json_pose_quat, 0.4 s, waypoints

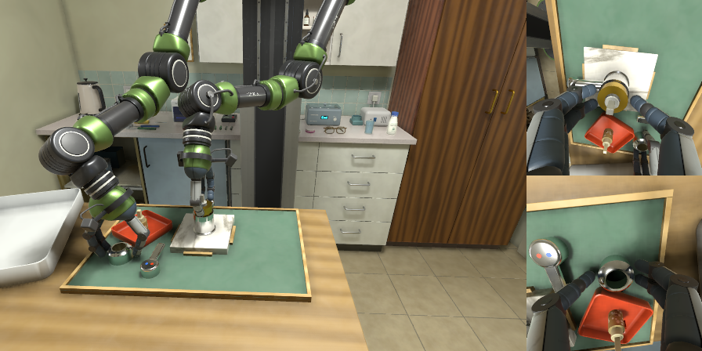R 610 -321 916, 0 -6 -100, 0 -100 6, 55, tips 0 -36 145, 12 36 147, -12 36 147. L 520 -153 986, -10 1 -99, 99 1 -10, 46, tips 0 31 145, 12 -33 147, -12 -31 147. Base. Camera 1117 3 1343, -90 -2 -43, -3 100 2
{"right": {"position": [0.610, -0.321, 0.916], "rotation": [0.030, 1.000, -0.001, -0.001], "gripper": 0.055, "thumb": [0.000, -0.036, 0.145], "index": [0.012, 0.036, 0.147], "middle": [-0.012, 0.036, 0.147]}, "left": {"position": [0.520, -0.153, 0.986], "rotation": [0.038, -0.704, -0.709, 0.033], "gripper": 0.046, "thumb": [0.000, 0.031, 0.145], "index": [0.012, -0.033, 0.147], "middle": [-0.012, -0.031, 0.147]}, "base": [0.000, 0.000, 0.000]}

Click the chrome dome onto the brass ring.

{"right": {"position": [0.610, -0.321, 0.910], "gripper": 0.041, "thumb": [0.000, -0.028, 0.145], "index": [0.012, 0.028, 0.147], "middle": [-0.012, 0.029, 0.147]}, "left": {"position": [0.519, -0.135, 1.043], "rotation": [0.034, -0.685, -0.727, 0.038], "gripper": 0.074, "thumb": [0.000, 0.046, 0.146], "index": [0.012, -0.045, 0.147], "middle": [-0.012, -0.045, 0.147]}}
